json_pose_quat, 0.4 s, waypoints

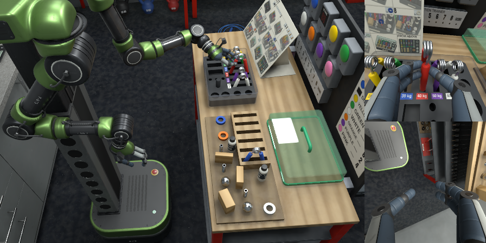R 170 -225 957, 35 -2 -94, 94 -4 35, 40, tips 0 -29 145, 12 28 146, -12 28 146. L 640 315 984, 84 -6 -54, -5 -100 2, 10, tips 0 14 144, 12 -13 147, -12 -13 146. Base. Camera 390 -930 2077, -2 63 -78, 100 -4 -6
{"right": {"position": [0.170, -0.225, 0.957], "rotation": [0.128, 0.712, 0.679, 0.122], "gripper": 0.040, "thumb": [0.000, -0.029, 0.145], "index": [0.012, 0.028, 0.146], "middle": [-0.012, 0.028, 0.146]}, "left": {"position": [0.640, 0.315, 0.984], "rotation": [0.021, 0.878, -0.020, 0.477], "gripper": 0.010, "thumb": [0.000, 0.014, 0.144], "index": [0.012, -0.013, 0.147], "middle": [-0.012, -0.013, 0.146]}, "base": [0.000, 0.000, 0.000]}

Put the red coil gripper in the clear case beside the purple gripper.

{"left": {"position": [0.641, 0.315, 0.976], "rotation": [0.018, 0.876, -0.016, 0.483], "gripper": 0.000, "thumb": [0.000, -0.004, 0.135], "index": [0.012, 0.004, 0.139], "middle": [-0.012, 0.002, 0.139]}}
